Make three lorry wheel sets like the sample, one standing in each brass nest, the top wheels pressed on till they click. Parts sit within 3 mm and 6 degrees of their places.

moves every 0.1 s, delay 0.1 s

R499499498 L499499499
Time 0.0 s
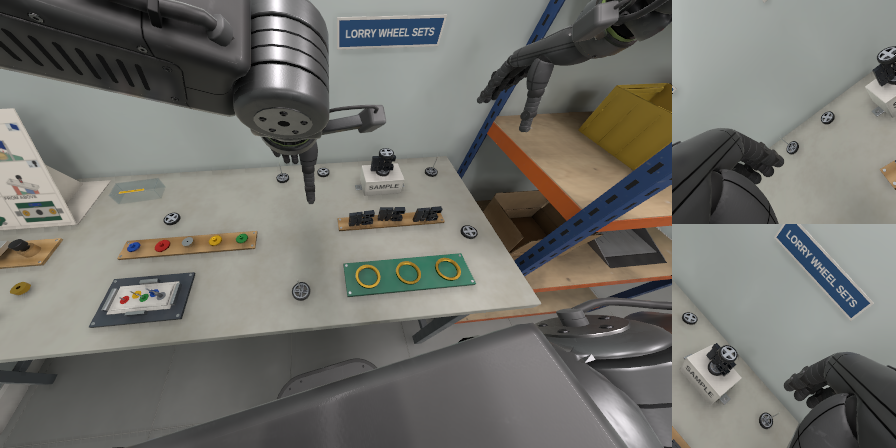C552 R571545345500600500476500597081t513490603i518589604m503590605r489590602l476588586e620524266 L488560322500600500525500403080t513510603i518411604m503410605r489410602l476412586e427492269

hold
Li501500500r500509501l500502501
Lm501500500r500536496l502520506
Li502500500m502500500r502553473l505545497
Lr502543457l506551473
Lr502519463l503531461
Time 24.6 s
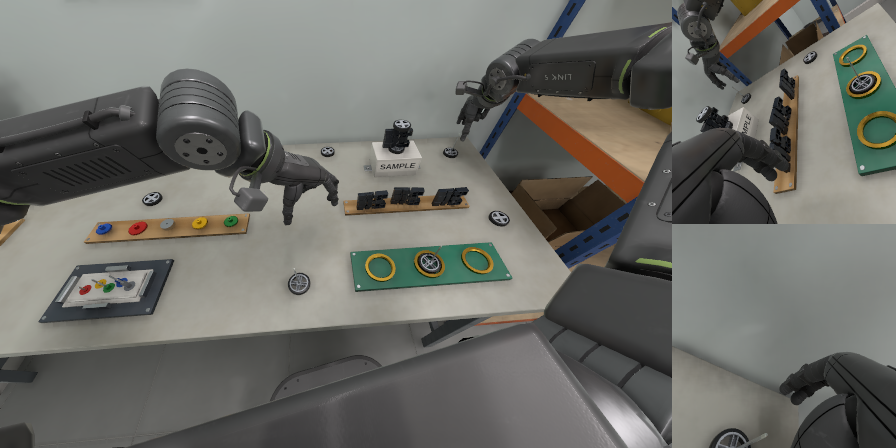C553 R590583398500600500529500596075t513495604i520583606m505583605r492533555l482532550e595520304 L490572315500600500416500445075t512505605i520417606m505417605r492466555l482467550e399540282

hold
R499498497
hold
hold
R499498498
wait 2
R499509499t500505500i500496500m500495500
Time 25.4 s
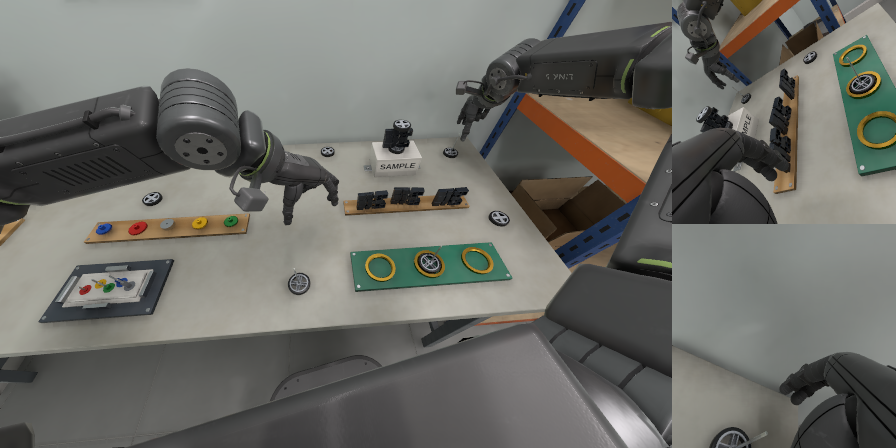C553 R589583398500600500529500596075t513495604i520583606m505583605r492533555l482532550e596520303 L490572315500600500416500445075t512505605i520417606m505417605r492466555l482467550e399540282

R499521500
R499533500t500505500i500496500m500495500
R499538501t500504500i500496500m500495500
R499537500t500505500i500496500m500495500
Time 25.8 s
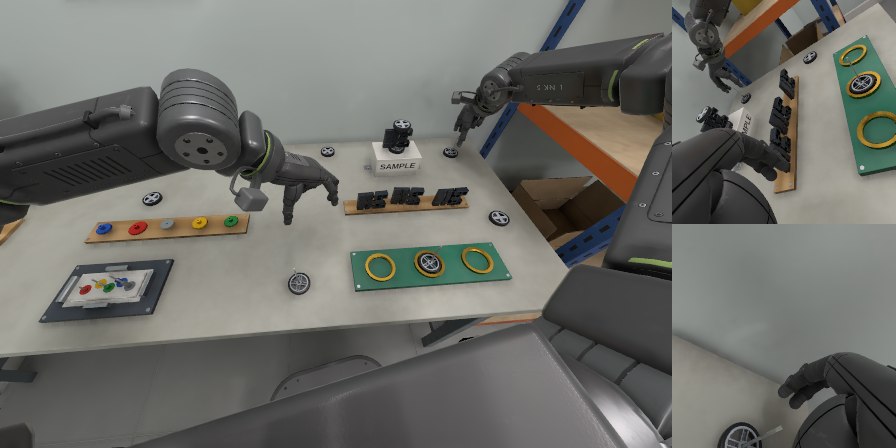C553 R589592399500600500528500596063t513501605i520578606m505577605r492533555l482532550e595522306 L490572315500600500416500445075t512505605i520417606m505417605r492466555l482467550e399540282

R500532499t500505500i500496500m500495500
R500524499t500505500i500496500m500495500
R499516498t500504500i500496500m500495500
R499508499t500504500i500496500m500495500
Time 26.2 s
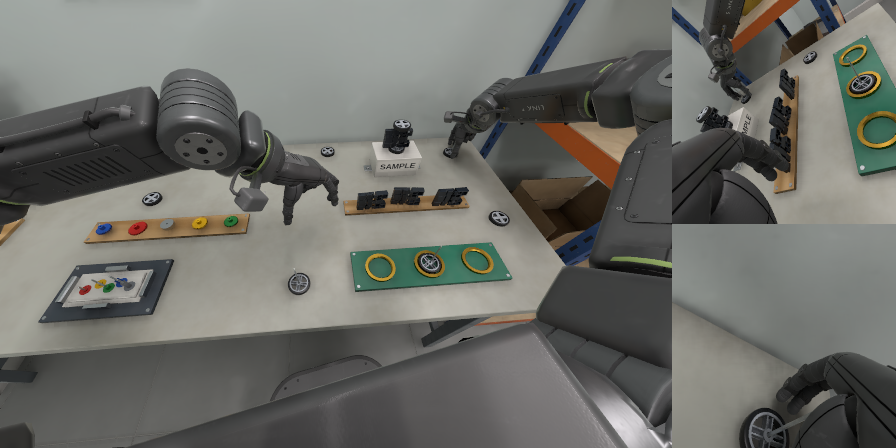C553 R589601399500600500528500596052t513507605i520573606m505570605r492533555l482532550e593526308 L490572315500600500416500445075t512505605i520417606m505417605r492466555l482467550e399540282

Rt500504500i500496500m500495500
Rt500504500i500496500m500495500
Rt500504500i500496500m500495500
Rt500504500i500495500m500495500
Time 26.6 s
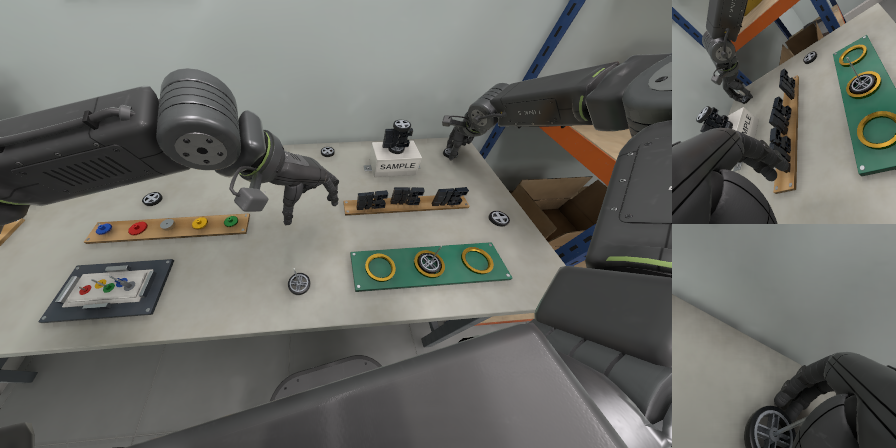C553 R589602399500600500529500596042t513511605i520568606m505564605r492533555l482532550e593526308 L490572315500600500416500445075t512505605i520417606m505417605r492466555l482467550e399540282

Rt500499500i500495500m500499500
Ri500495500
Ri500494500
Rt500501500i500499500m500499500
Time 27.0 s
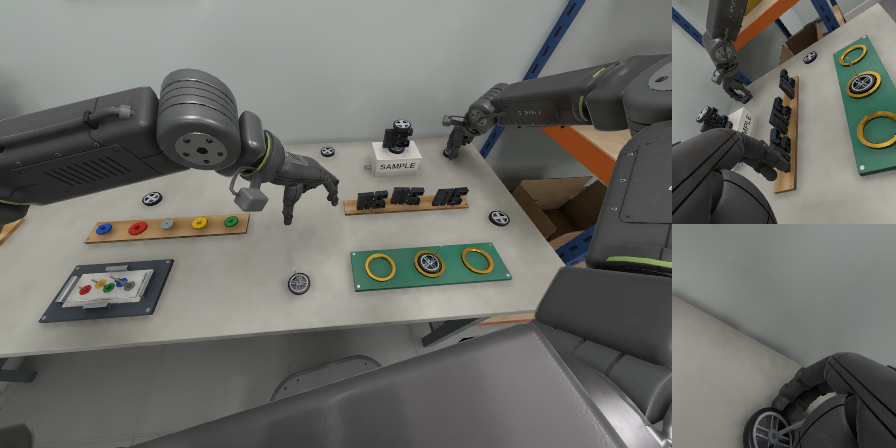C553 R589602399500600500529500596041t513510605i520562606m505563605r492533555l482532550e593526308 L490572315500600500416500445075t512505605i520417606m505417605r492466555l482467550e399540282

Rt501515498i500495499m500493498r500501499
Rt501524496i499491498m500490497r500500497l500500498
Rt501519497i499491498l501500498
R499497498t501521496i499489497m500490497l501500498
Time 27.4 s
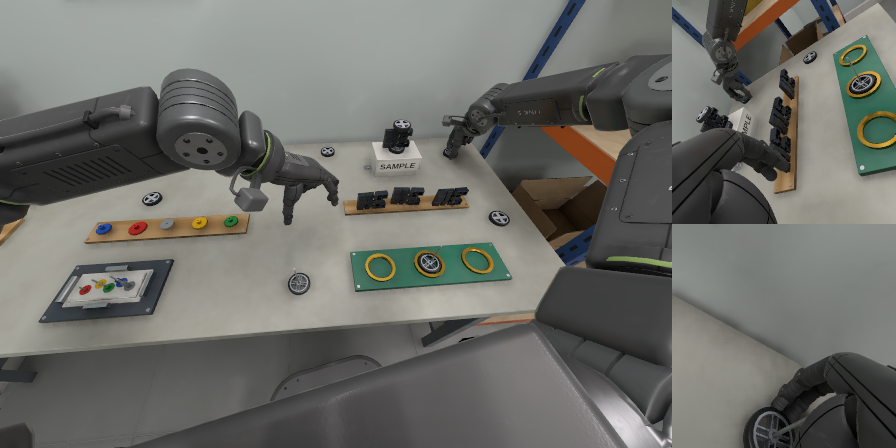C553 R589602399500600500529500596037t513513604i520562606m505562605r492534553l482533548e593526308 L490572315500600500416500445075t512505605i520417606m505417605r492466555l482467550e399540282

R499490498t501518497i499490498m500491498r500500498l501501498
R499480498t501516497i499492498m500493498r500500498
R499468499t502514498i499493499m500494498r500500498l500500498
R499459499t502513498i499494499r500500498l500500498
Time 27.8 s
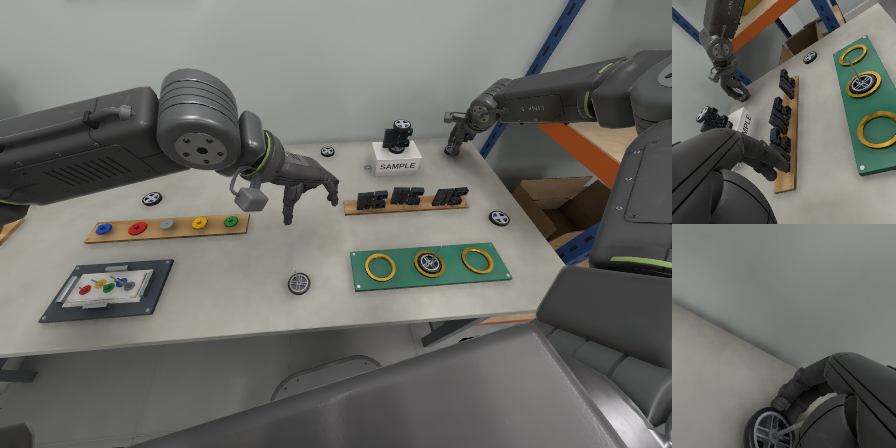C553 R589597399500600500529500596037t513512605i520562605m505562605r492533551l483533546e594524307 L490572315500600500416500445075t512505605i520417606m505417605r492466555l482467550e399540282

R499455499t501512498m500495498r500500498
R499457498i499494499m500495499r500501498l500501498
R499465498r500501498
R500474498t501511499
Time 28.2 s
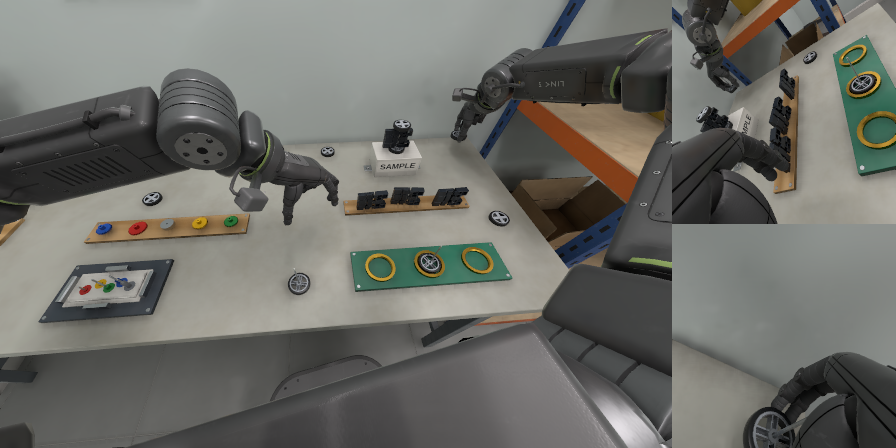C553 R589584399500600500529500596037t513512604i520562605m505562605r492534548l482534544e595520304 L490572315500600500416500445075t512505605i520417606m505417605r492466555l482467550e399540282

R500484499r500501499l500501499
hold
R499496499
hold
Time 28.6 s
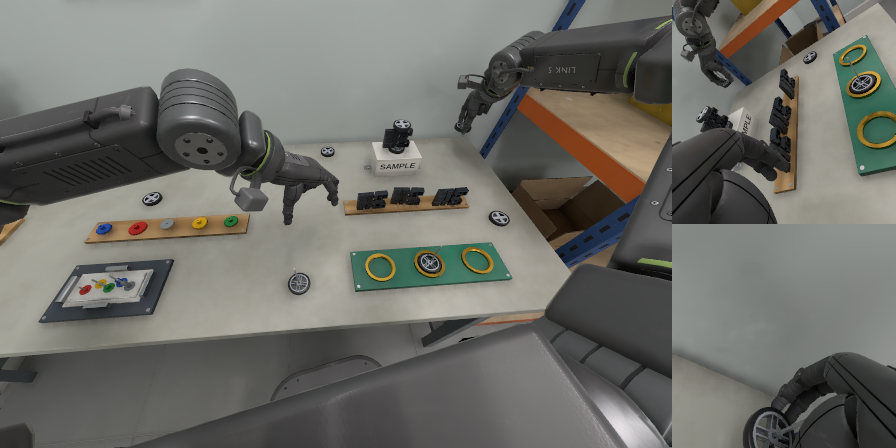C553 R589581399500600500529500596038t513512605i520562605m505562605r492535548l482535543e595519303 L490572315500600500416500445075t512505605i520417606m505417605r492466555l482467550e399540282

Rr499501499
hold
Rt500512499
B496507496
B489518490
B482531482
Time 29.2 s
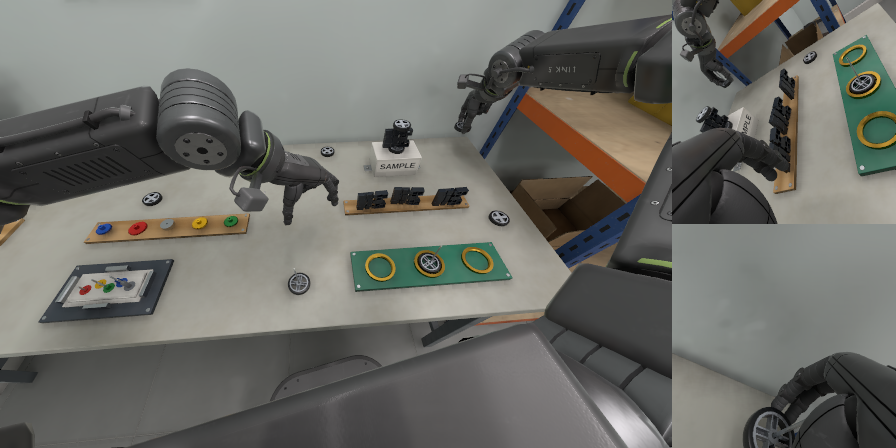C553 R589581398500600500529501596037t513512605i520562605m505562605r491536547l482535543e593518300 L490572314500600500416500445075t512505605i520417606m505417605r492466555l482467550e397540280

B476541477
B472549472
B470553470
B470553470
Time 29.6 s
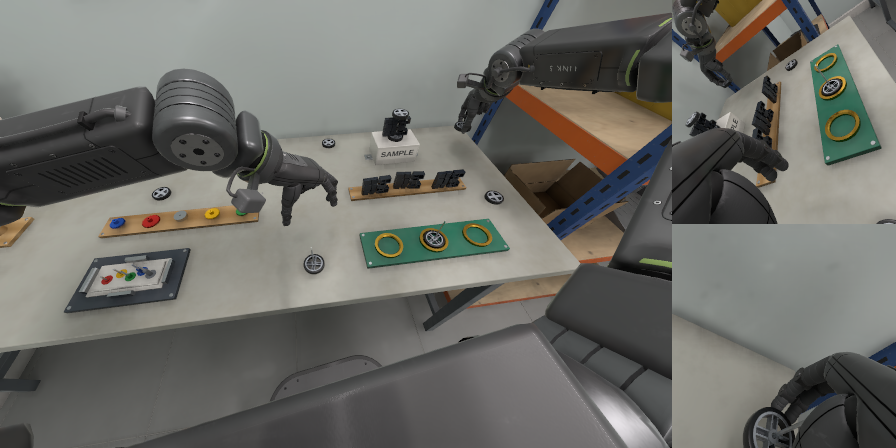C553 R589580399500600500528500596037t513512605i520562605m505562605r491536547l482535543e593518300 L490572314500600500416500445075t512505605i520417606m505417605r492466555l482467550e397540280

B472549472
B476542475
B481532481
B488520488
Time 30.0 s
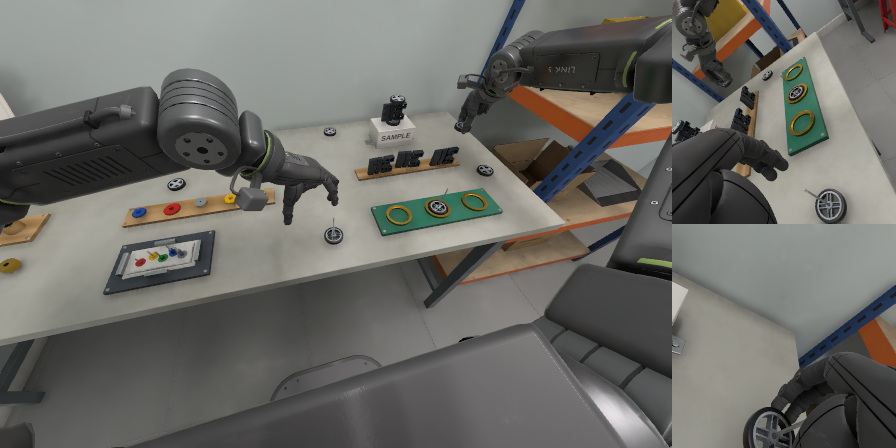C552 R590580399500600500529500596037t513512605i520562605m505562605r491536547l482535543e595519303 L490572315500600500416500445075t512505605i520417606m505417605r492466555l482467550e399540282

hold
hold
hold
hold
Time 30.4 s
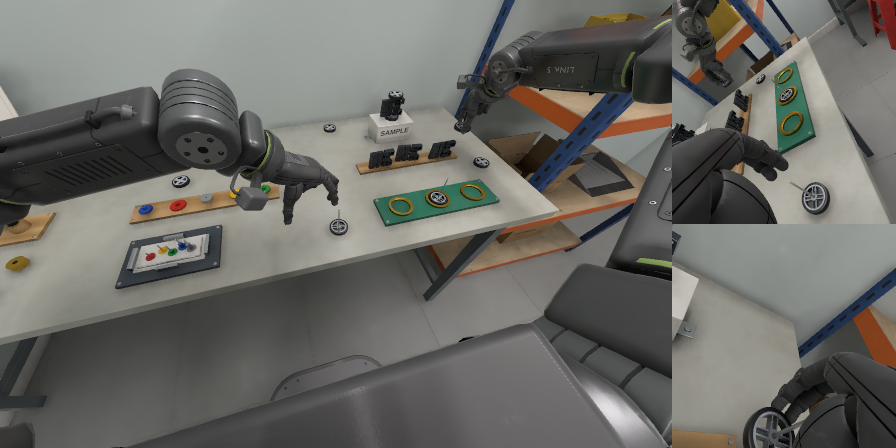C553 R589581399500600500529500596037t513512605i520562605m505562605r491536547l482535543e595519304 L490572315500600500416500445075t512505605i520417606m505417605r492466555l482467550e399540282

hold
hold
hold
hold
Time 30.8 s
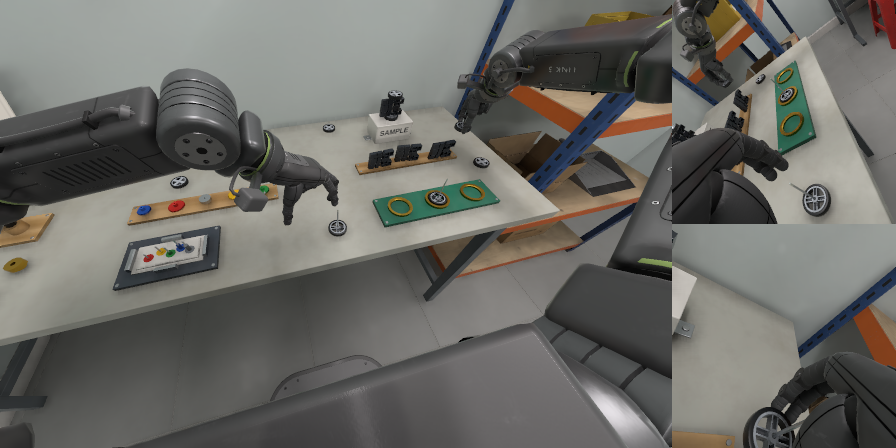C552 R589580399500600500529500596037t513512605i520562605m505562605r491536547l482535543e595519304 L490572315500600500416500445075t512505605i520417606m505417605r492466555l482467550e399540282

R499498490500499500500 L504504504500498500500
R499496480500498500500 L508508509500496500500
R499499466500497500500t502512498 L514514515500494500500
R500505456500496500500 L519518520500492500500
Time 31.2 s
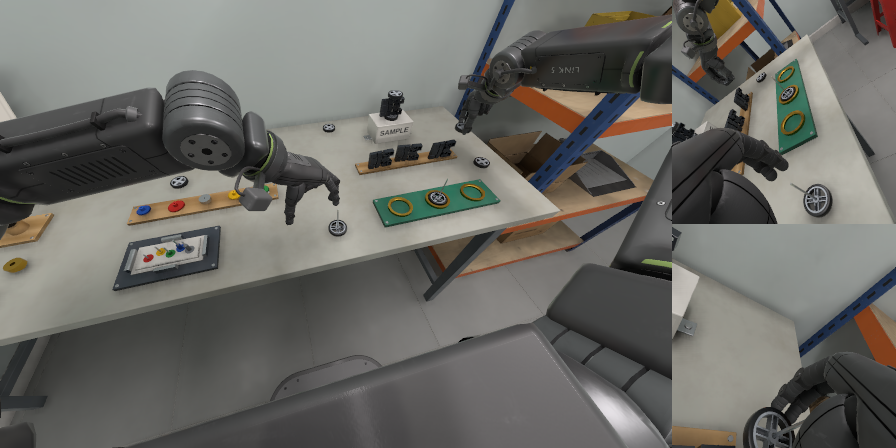C553 R589580396500600500527500596037t513512605i520562605m505562605r491536547l482535543e598517299 L492574316500600500418500443075t512505605i520417606m505417605r492466555l482467550e401540284

R500512447500494500500 L521521523500491500500
R499516441500493500500 L521520523501491500500
R498519437499493500500 L518518520501492500500
R497519436499493500500 L514514516501493500500
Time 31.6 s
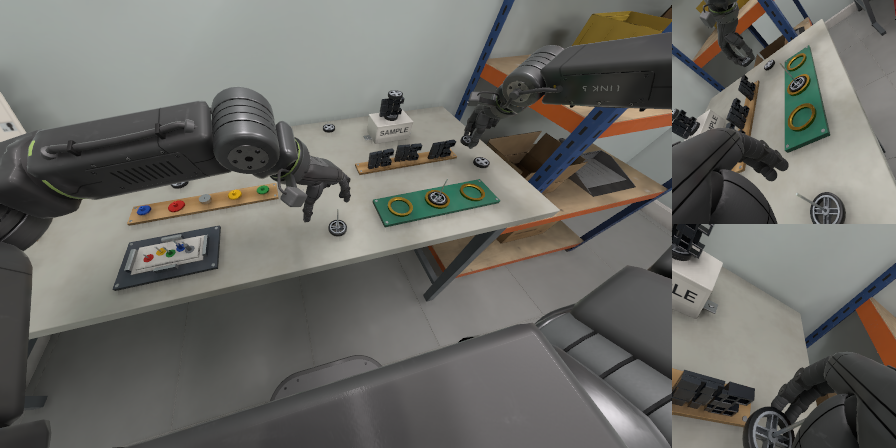C553 R590584380500600501522499598037t514512605i520562605m505562605r491536547l482535543e609517286 L498580324500600499423499436075t512505605i520417606m505417605r492466555l482467550e408543289

R496519441499494500500 L510510512
R496518448499494501500 L506506507
R497516457499495500500t500512499 L503503504
R498513466499496500500 L501502501500499500500
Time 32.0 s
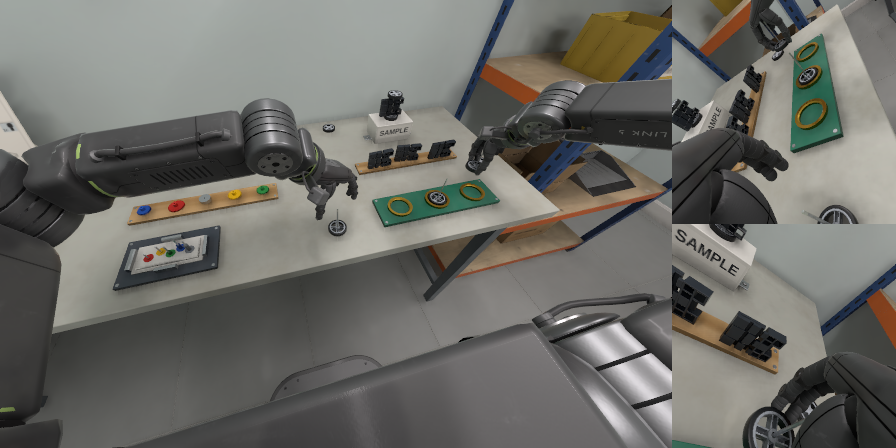C552 R589590362500600501515499599037t514512605i520562605m505562605r491536547l482535543e616520273 L501583328500600500426500433075t512505605i520417606m505417605r492466555l482467550e412544291

R499509476
R499505484
R499502490499499500500
hold
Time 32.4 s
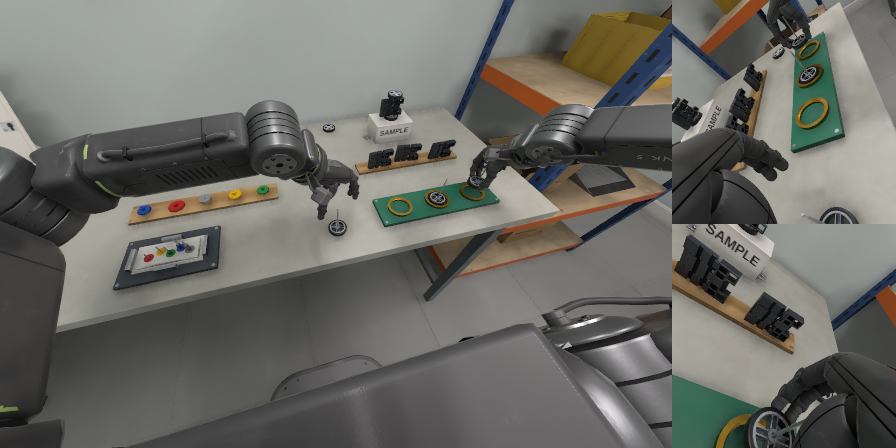C552 R589593355500600500512500599037t514512605i520562605m505562605r491536547l482535543e617518270 L502584328500600499427499432075t512505605i520417606m505417605r492466555l482467550e412544292

hold
hold
R500499499
hold
R500500499
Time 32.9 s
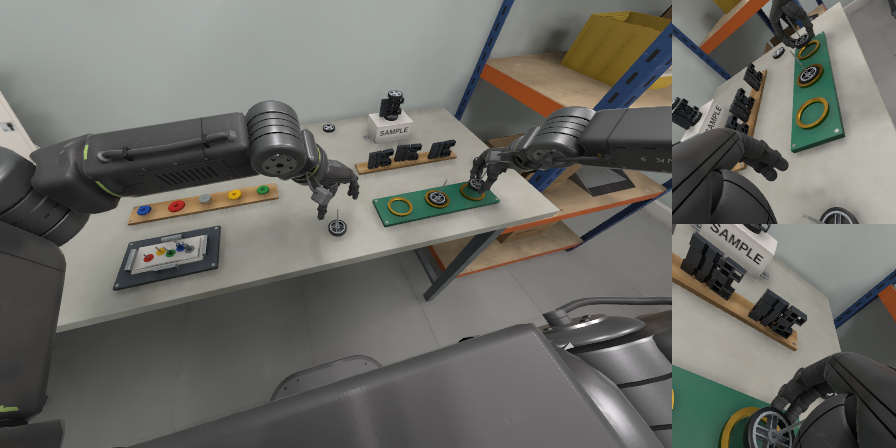C552 R589593354500600500512500599037t514512605i520562605m505562605r491536547l482535543e617518269 L502584328500600500427499432075t512505605i520417606m505417605r492466555l482467550e412544292

R500504500
R500509500
R500512500
R500512500t499512498
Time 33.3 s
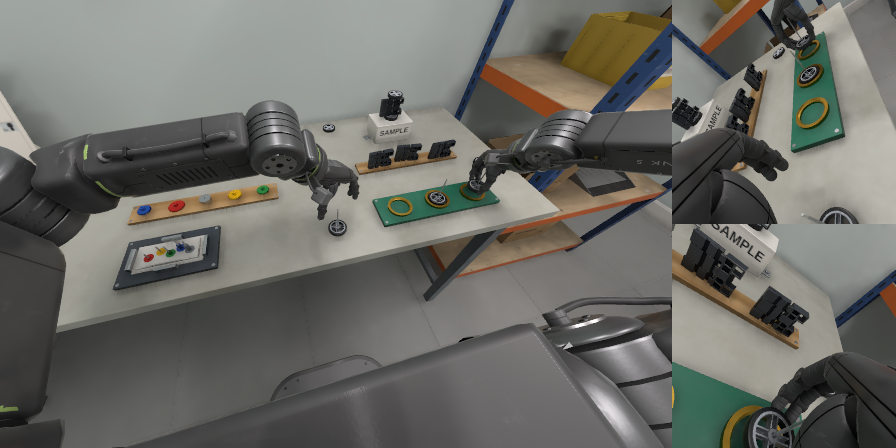C552 R589595355500600500512500599037t514512605i520562605m505562605r491536547l482535543e617520270 L502584328500600500427499432075t512505605i520417606m505417605r492466555l482467550e412544292

R500509499
R500506499
hold
R499501499
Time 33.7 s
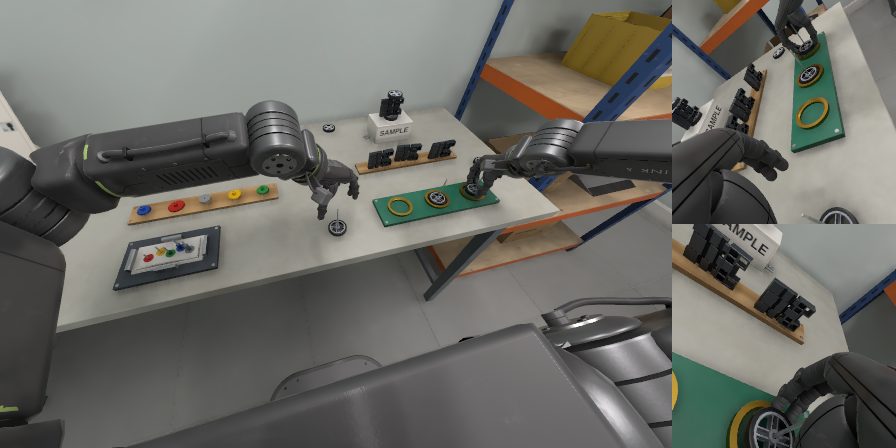C552 R589598355500600500512500599037t512512605i520562605m505562605r491536547l482535543e618522271 L502584328500600500427499432075t512505605i520417606m505417605r492466555l482467550e412544292

hold
hold
Rt501509499i499496499m500496499 L500510499t500498500i500502500m500503500
Rt500503500i500499500m500499500 L500521498t500496500i500504500m500505500
Rt500499500i500501500m500501500 L500533498m500505500
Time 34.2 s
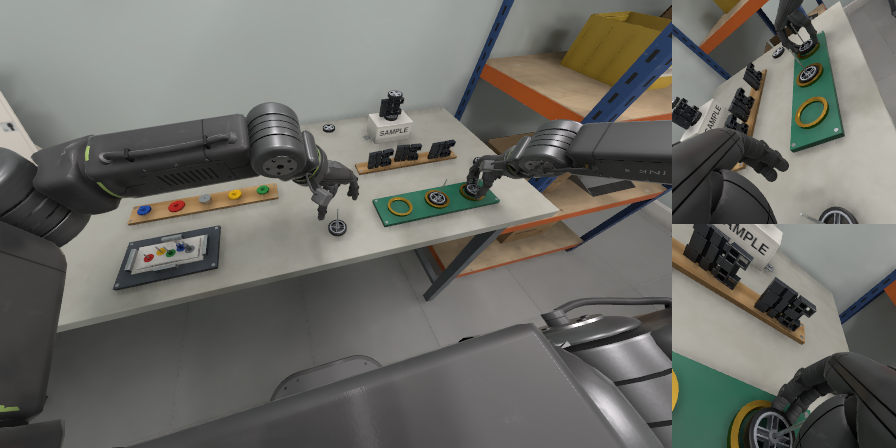C552 R589598355500600500512500599038t512511605i520562605m505562605r491536547l482535543e618522271 L502586328500600500427499432070t512503605i520419606m505420605r492466555l482467550e412546292

Rt500499500i500501500m500502500 L499538498501500499500t500496500i500503500m500505500e498518500
Rt500499500i500502500m500502500 L499537498t500496500i500503500m500505500e498519499
Rt500498500i500503500m500503500 L499532498i500503500m500505500
Rt500495500i500509500m500508500r500499501l500500501 L500524498t500497500i500503500m500505500
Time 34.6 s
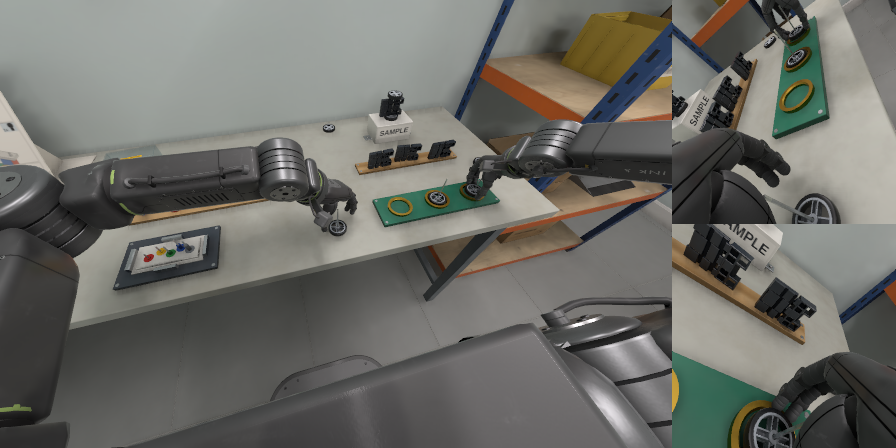C552 R589598355500600500512500599042t512509605i520564605m505564605r491536547l482535543e618522271 L502598328500600500427500432060t512498605i520423606m505426605r492466555l482467550e412552292

Rt500491500i500515500m500515500r501498503 L500517499500500500500t500497500i500503500m500505500
Rt500493500m500516500r500499505l500498504 Lt500497500i500503500m500505500
Rt501497500i500505500m500508500l500499503 Lt500497500i500503500m500505500
Rm501500500r500500502l501499504 Lt500497500i500503500m500505500
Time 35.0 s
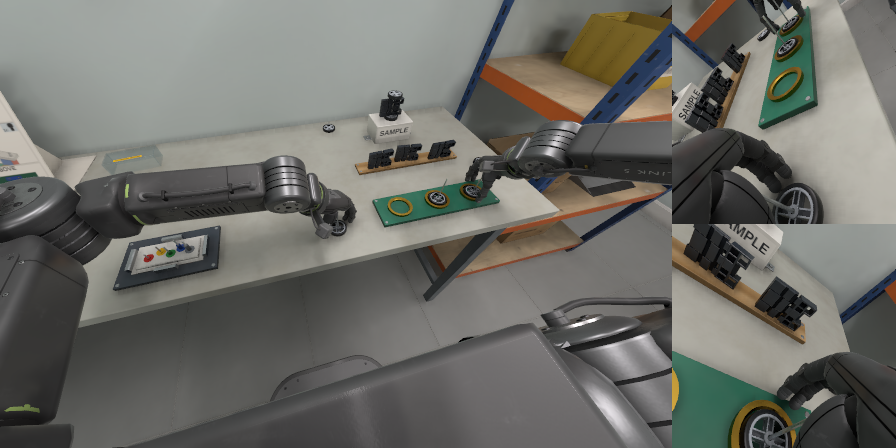C553 R589598355500600500512500599065t512502605i520578605m505580605r491534551l481533546e618522271 L502602328500600500427500432052t512495605i520427606m505432605r492466555l482467550e412554292

Rm500497500r500500502l501499503 Lt500497500i500503500m500505500
Lt500497500i500504500m500505500
Rr500500502 Lt500496500i500504500m500505500
Rr500500502l500500501 Li500504500m500505500
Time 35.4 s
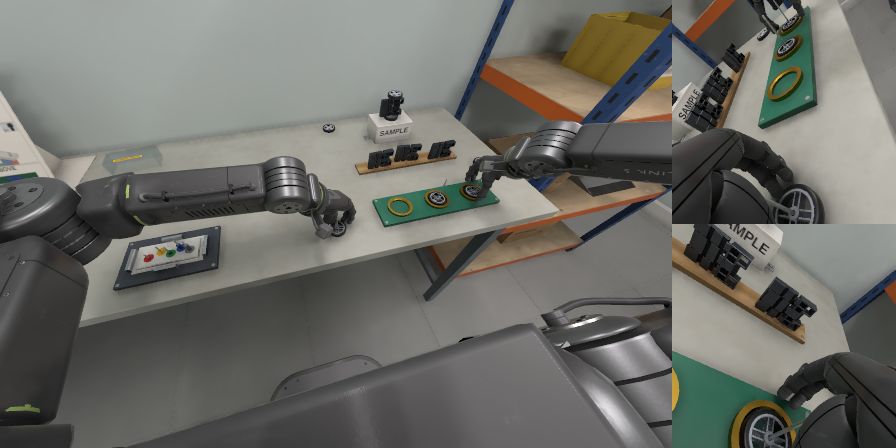C552 R589598355500600500512500599063t513502605i520577606m505577605r492534553l482533549e618522271 L502602328500600500427500432044t512491605i520431606m505438605r492466555l482467550e412554292

Lt500501500i500505500m500502500
Rl500500501 Li500505500m501500500
Rr500500501 Li500506500
Li500506500
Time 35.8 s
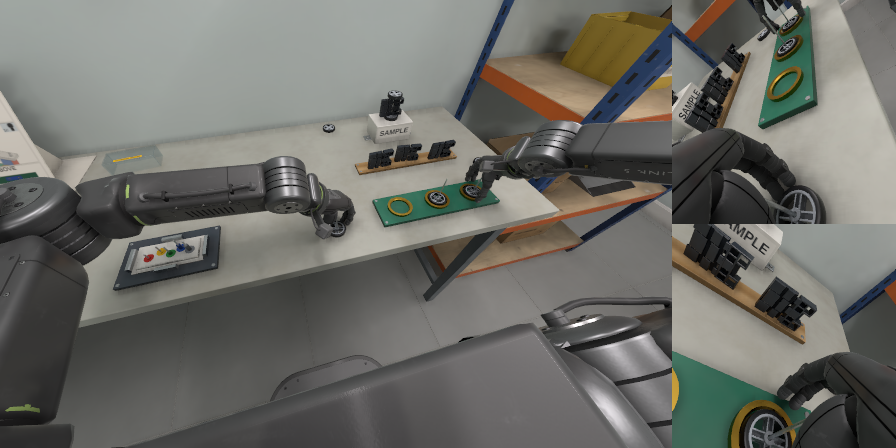C552 R589598355500600500512500599063t513502605i520577606m505577605r492534555l482533550e618522271 L502602328500600500427500432042t512493605i520437606m505439605r492466555l482467550e412554292

Li500506500
R500498499t500502500i500498500m500497500 L500499499i500507500
R500491499t500504500i500496500m500495500 L504492500t501488499i500506498m499506498l500500499
R499481499i500496500m500495500 L509483502t502477497i499509497m499510497r500500497l501500498
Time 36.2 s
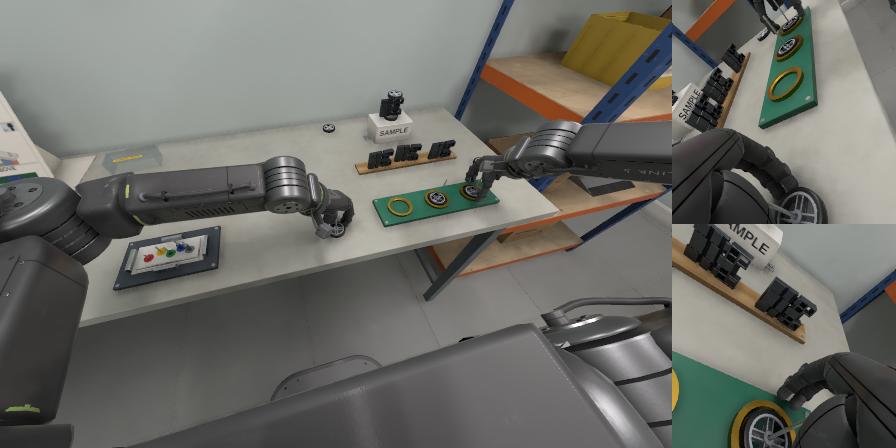C552 R589598355500600500512500599059t513504605i520575606m505574605r492534555l482533550e618522271 L502602328500600500427500432039t512493605i520442606m506440605r492466555l482467550e412554292

R498469501500499500500t500504500i500496500m500495500 L518473506t502476496i499509497m499510497
R495460504500498500500t500504500i500496500 L527466510t502479497i499511498l501500498
R491455512500495500500t499500500i500501500m500499500 L539467515t501482498m500508498r500500498l500500498
R486453519500493500500t500505500i500498500m500497500r500500499l500500499 L549471519t501486498i499509498m500506498r500500498l500500498
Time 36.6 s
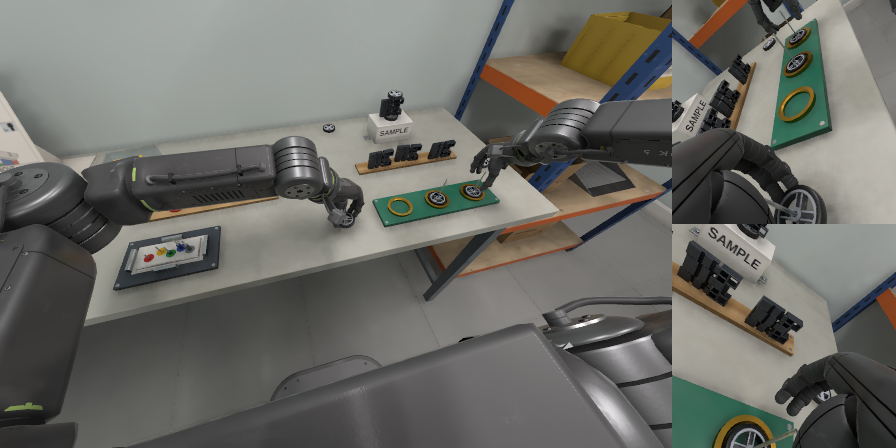C552 R588587357500600500510500599050t513507605i520571606m505570605r492534555l482533550e616516270 L510593331500600500427500432037t513491605i521441606m505441605r492466552l483467547e419550295

R482459524500491500500t500501500m500499500r500499500l501500500 L557481521t500489499i499507498m500505499r500500498l500500498e560487517
R480466525500490500500t500502500i500499500m500499500r500499500 L560491522t501488499i498508498r500500498l500499498
R481474522501490500500i500499500m500501500r500500501 L556502521t501486499r500500498
R484480518501492501500 L549509518t501485498m500506498r500500498l500499498
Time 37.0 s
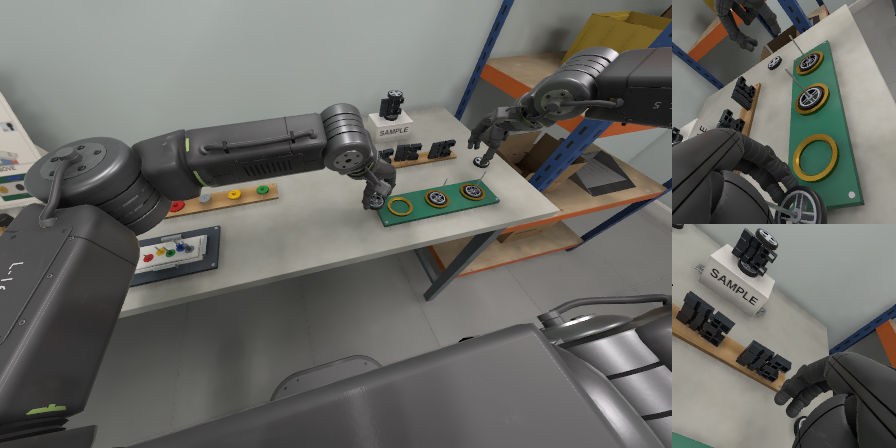C553 R582576364501600499500501600047t513509605i520570606m505569605r492533555l483532550e613515274 L527589338500600499427499432037t512491605i520441606m505441605r492466550l482467545e438546300

R489486513501494501500 L539511514r500499498
R492491508 L530511511l500499499
L521508507l500499499
L514506504
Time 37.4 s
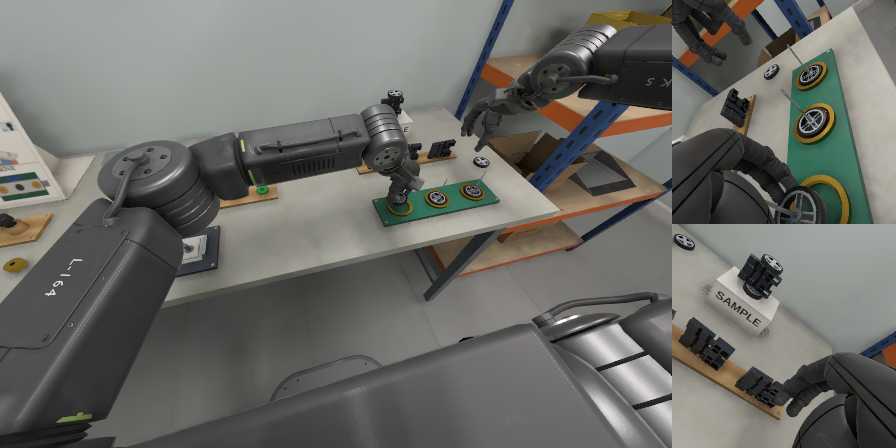C553 R579572368500600500495500600047t513510605i520570606m505569605r492534556l483533550e612514277 L539592342500600499427499432037t512491604i520441606m505441605r492465548l482465543e450549301

Lr499499499
hold
hold
hold
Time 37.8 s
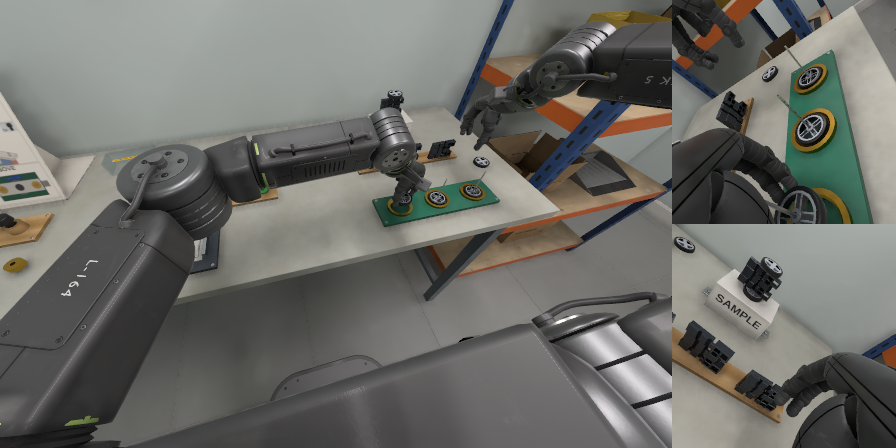C553 R579572368500600500495500600047t513510605i520570606m505569605r492534556l483533550e612514277 L541593343500600500427500432037t512491604i520441606m505441605r491464547l482465543e452550300

L499504500
L499509500
L499513500
L500513499t500486498
L499510499
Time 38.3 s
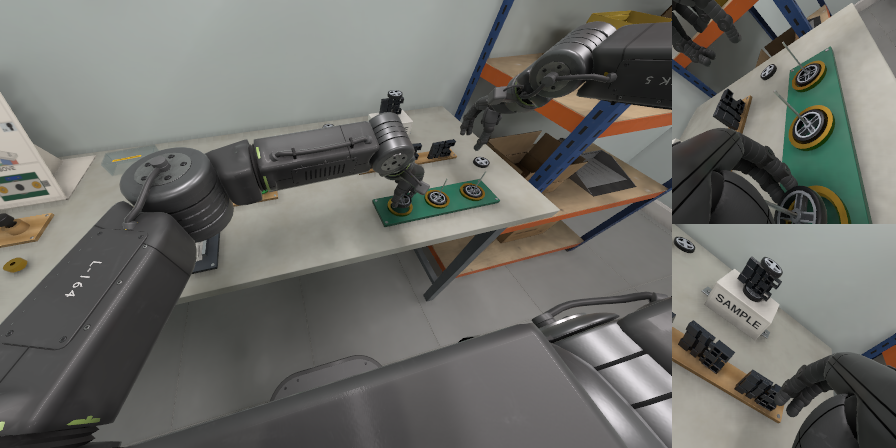C553 R579572368500600500495500600047t513510605i520570606m505569605r492534556l483533550e612514277 L541596343500600500427500432037t512491604i520441606m505441605r491464547l482465543e452552300

L499506499
L499503499
hold
hold
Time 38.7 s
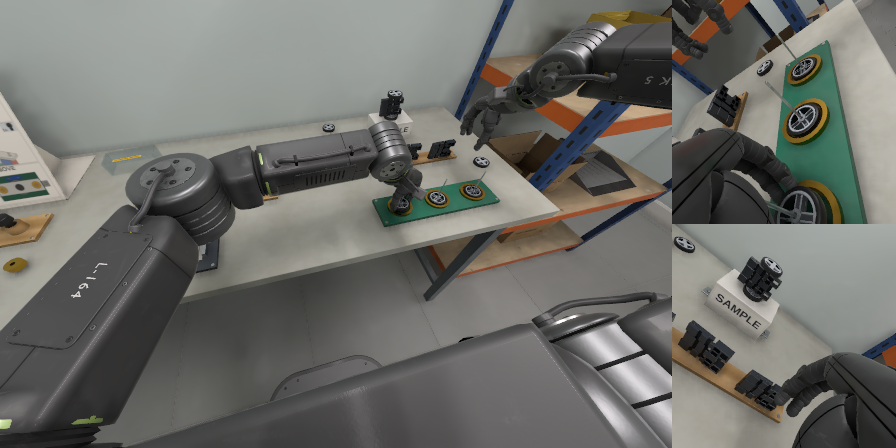C553 R579572368500600500495500600047t513510605i520570606m505569605r492534556l483533550e612514277 L541598343500600500427500432037t512491604i520441606m505441605r491464547l482465543e452553300

R493502504 Lt501489500i500506499m500504499
R486505510500499500500 L500500499500499500500t500496500i500502500m500501500
R477510518 L499499499500498500500t500501500i500499500m500499500
R469514524500498500500 Lt500501500i500498500m500499500
